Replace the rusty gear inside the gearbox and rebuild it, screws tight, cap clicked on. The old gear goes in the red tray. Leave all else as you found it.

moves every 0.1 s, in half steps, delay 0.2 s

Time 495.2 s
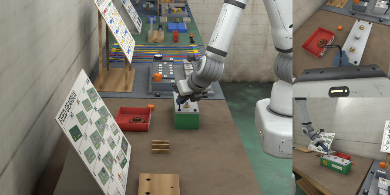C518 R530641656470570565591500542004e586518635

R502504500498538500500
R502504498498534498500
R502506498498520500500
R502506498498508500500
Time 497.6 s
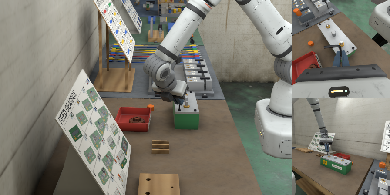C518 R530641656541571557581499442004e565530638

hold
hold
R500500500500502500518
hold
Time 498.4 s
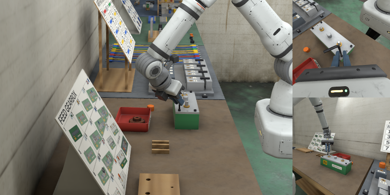C518 R530641656548571552574500432019e563531639

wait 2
R496498496
R490494490
R480488478498494502500
R470480472496486504514
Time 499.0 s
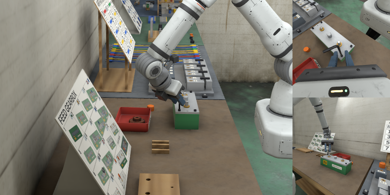C518 R530641655548571552574500432022e563532639

R466470478490464508500
R468464492480442512500
R474460500474428512500
R476458502472422510500
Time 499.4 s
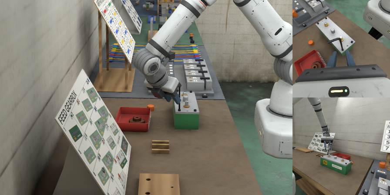C518 R523636650534576556585499448036e570526637

R478458500470420506500
R482460500468420500500
R488464502468420496500
R494470504470420492500
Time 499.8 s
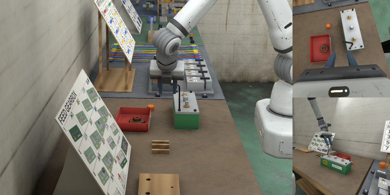C518 R518627650499589546600499505036e590515644

R504478508472422488500
R512488512476424484500
R522498518478424480500
R530502522480424476500
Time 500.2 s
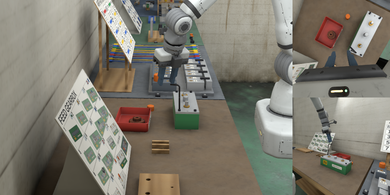C518 R518622652486597520580500560036e601510651

R528504522486434478500
R522504518492448482500
R514502510496466488500
R508500506498482494500
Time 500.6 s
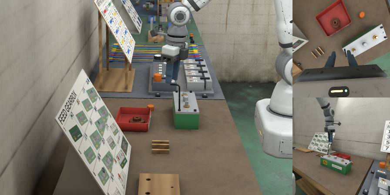C518 R523622656496600502540500592036e601510655

hold
R502500500500498498500
hold
hold
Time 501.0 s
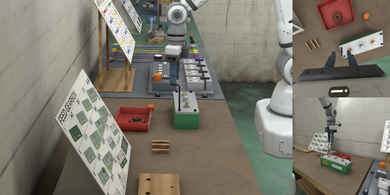C518 R525622657500600500529500596036e601510655

R500500500
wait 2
R502504500498506500490
R506508500496510498500
R506516502496512496500
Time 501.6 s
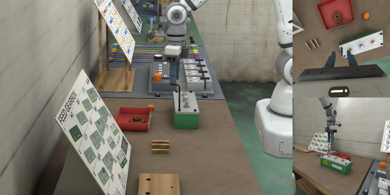C518 R525623657500600500530500595036e601510655

R506524502498510496500
R502526500498506498500
R502526500
R500518500
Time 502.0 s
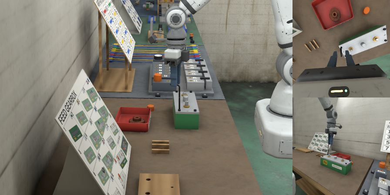C518 R526627657503600497537501593026e598511656

R500510500
R500504498
hold
R500500500
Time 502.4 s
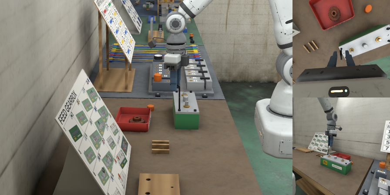C518 R526630657503600497537502593026e596512656

R500500502500500500474
hold
hold
hold
hold
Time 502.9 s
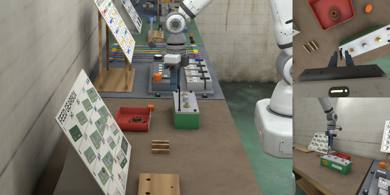C518 R526630658503600497537502593014e596512656

hold
hold
hold
R504500498504514502500
R506500498506530504500
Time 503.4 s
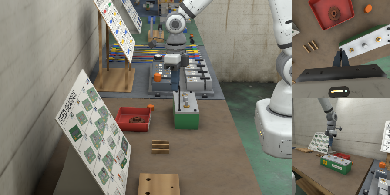C518 R526630657503600497537502593004e596512656

R506500500504546504500
R506500506502558502500
R506502506500562500500
R506502506500566500500
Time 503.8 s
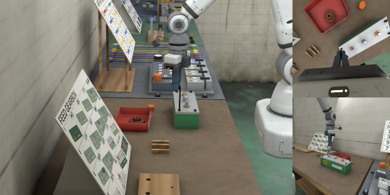C518 R527630658500600500559500580004e598511655

R508502506500566500500
R508502504500566500500
R510502504500568498500
R510502504500568498500
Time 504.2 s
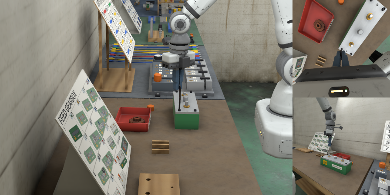C518 R528630659500600500589500545004e599511655

R510500502500568500500
R510500502500570500500
R512500500500570500500
R512500500500568500500
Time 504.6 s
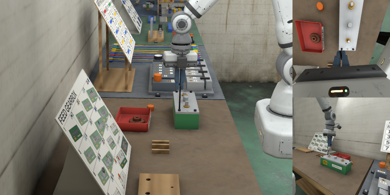C518 R530630659500600500600500498006e600510656

R512500500498556498500
R512500500498542498500
R510500500500526498500
hold
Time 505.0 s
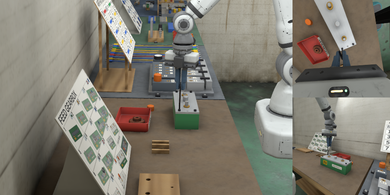C518 R531630659500600500591500458009e601510655

hold
R508500498500516500500
R510500496500528500500
R512500496500540498500
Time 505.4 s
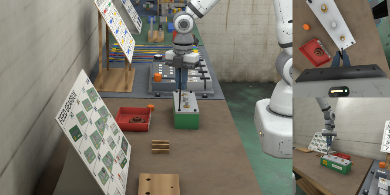C518 R531630659500600500588500452009e602510655

R512502494498550498500
R512502494498546500500
R512502496498534500500
R512502496498522498500
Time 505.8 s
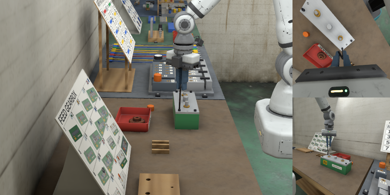C518 R532630658500600500572501431011e602510655

hold
hold
R508500496500494498500
R506500498500480498500
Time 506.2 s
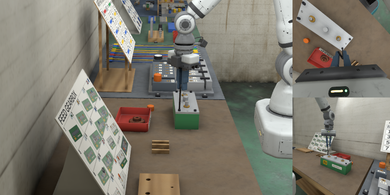C518 R532630658499600500565500424012e602510655

R504500500500462500500
R500500500500450500500
R498500500500456498500
R498500502500470500500
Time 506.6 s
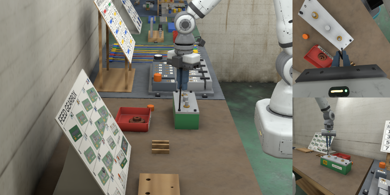C518 R532630658500600500581501441007e602510655

R498496502500484500500
R500490500
R500480500
R500472500
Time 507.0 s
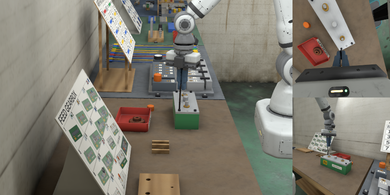C518 R532630658500600500591500459004e602510655

R500470502500492500500
R502470506500480500500
R506474514500452500500
R510480524500424500500
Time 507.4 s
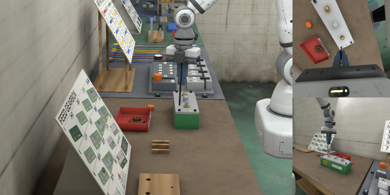C518 R532624659500600500593500463004e606509655

R512486532500408500500
R514490540500398500500
R516494542500394500500
R516498542500392498500
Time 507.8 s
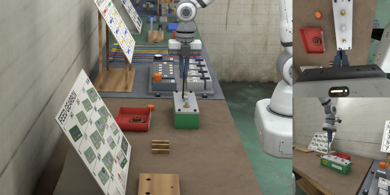C518 R534620664500600500598500520004e610508656

R516500542502392498500
R516500542502394500500
R518500540500394500500
R518502540500392500500
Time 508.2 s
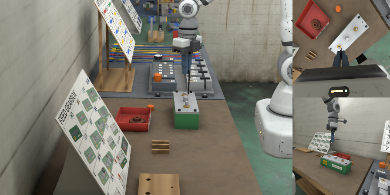C518 R537619674500600500553500585004e612508658

R516504542502392500500
R516504542502392500500
R516504542500392500500
R516506542500394500500
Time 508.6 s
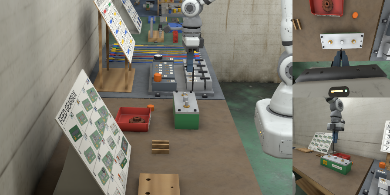C518 R541620683500600500475500597004e613508659

R516508542502394500500
R516510542502392500500
R516512540500392500500
R516512540500394500500
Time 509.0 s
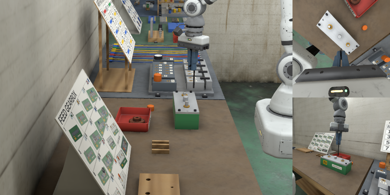C518 R544622692500600500413500549004e612508661

R514512534502400500500
R510510528502412500500
R506508518500440500500
R504506508500468500500
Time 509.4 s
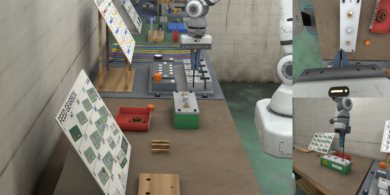C518 R547624700500600500403500475004e611508664

R502504502
hold
R500500500500500500500
hold
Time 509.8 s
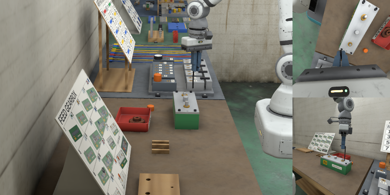C518 R548626702500600500411500455004e610509665

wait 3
R498500506
R494500510
R492502512
R492502510
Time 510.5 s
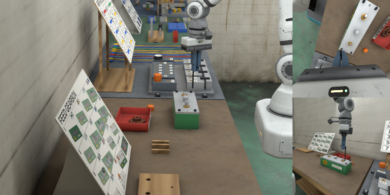C518 R548626703500600500411500455004e609509665

R496506506
R500510502
R500512500
R500510500
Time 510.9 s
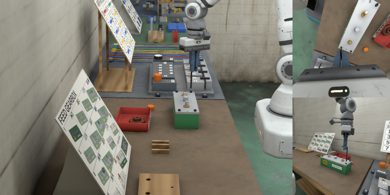C518 R547627704500600500411500455004e607509667

R500510500
R500510500
R500508500
hold
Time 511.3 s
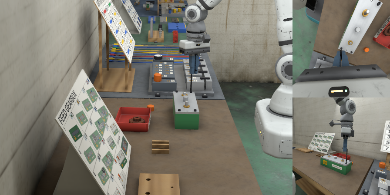C518 R547629704500600500411500455004e606510667

R500502500
hold
R498500500500508500500
R498500500500518500500
R496500498500530500500
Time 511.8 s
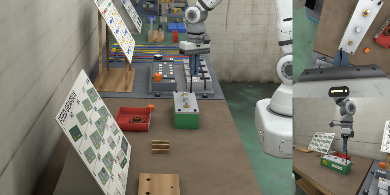C518 R547630704500600500411500455004e606510668

R494502498500540502500
R494502498500542500500
R494500500500544500500
R494500500500546500500
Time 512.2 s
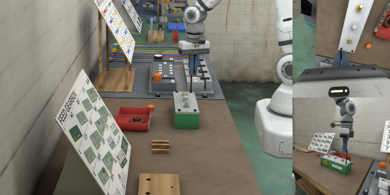C518 R546630704500600500402500478004e605510668

R494502500500546500500
R494502500500546500500
R492502500500546500500
R492502502500546502500
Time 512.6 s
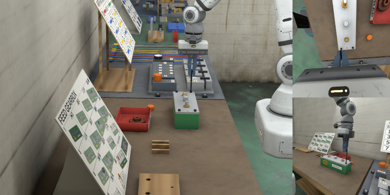C518 R545630704500600500401500510004e604510668

R492500502500546502500
R492502502500546500500
R492502502500546500500
R494500502500538502500
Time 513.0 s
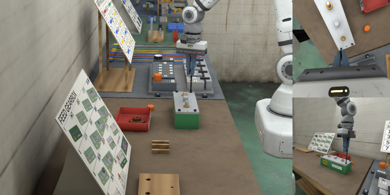C518 R543630704500600500409500541004e603511668

R494500502500530502500
hold
R496502502500510500500
hold
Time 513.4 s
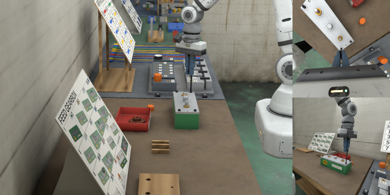C518 R543630705500600500420500560005e603511669

hold
R498502502500516500500
R498502504500530500500
R496502506500546500500
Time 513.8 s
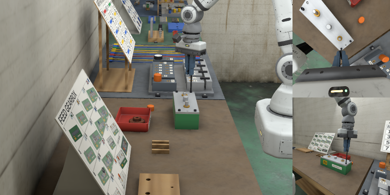C518 R543630705500600500422500562005e603511669

R494502506502558500500
R494502508502562500500
R494502510500562500500
R494502510500564500500
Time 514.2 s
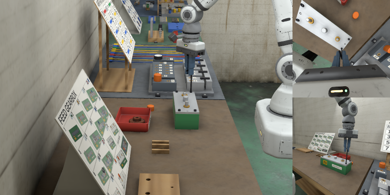C518 R542630705500600500446500584008e602511669

R494502512500562502500
R494500512500552502500
R494500510500540500500
R496500510502526500500
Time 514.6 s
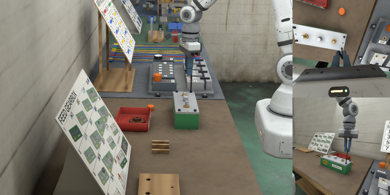C518 R542630706500600500483500599011e602511670

hold
hold
R498500504500494500500
R498500502500480500500
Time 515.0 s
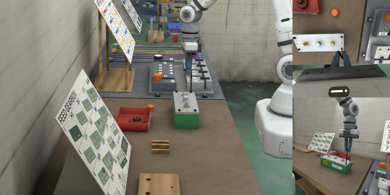C518 R542630707500600500495500600011e602511670

R500500500500464500500
R502500496502454500500
R502500496502458500500
R500500496500470500500
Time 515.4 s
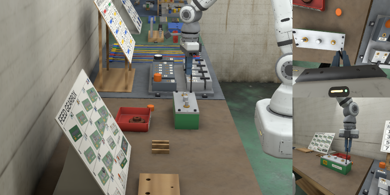C518 R542630706500600500473500596007e602511669

R500496498500486500500
R500490500500496500500
R500486500
R500484500
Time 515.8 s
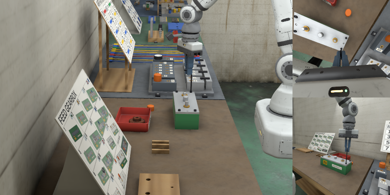C518 R542630706500600500455500589004e603511669

R500484500500494500500
R498484498500482500500
R496488498500462500500
R492490498500440500500
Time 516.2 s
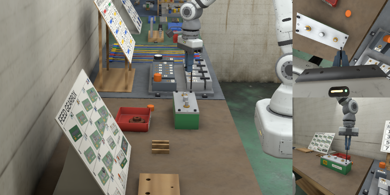C518 R542626706500600500452500588004e605510668

R488492496500424500500
R486496494500416500500
R484498494500414500500
R484500494500414500500
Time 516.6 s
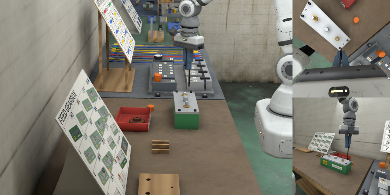C518 R540624705500600500417500555004e604510668

R486502494500414500500
R486502494500416500500
R488502496500420500500
R490504496500430500500
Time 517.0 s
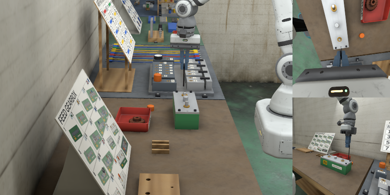C518 R537624704500600500400500493004e602511668

R494504496500452500500
R496502498500474500500
R498502500
hold
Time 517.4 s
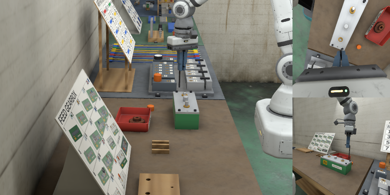C518 R535625703500600500413500451004e600511668

R500502500500500500500
hold
hold
hold
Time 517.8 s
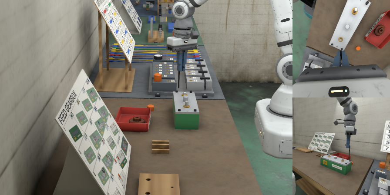C518 R534626703500600500414500449004e600511668

hold
R498498504
R494500508
R492502508
R492504508
R496508504
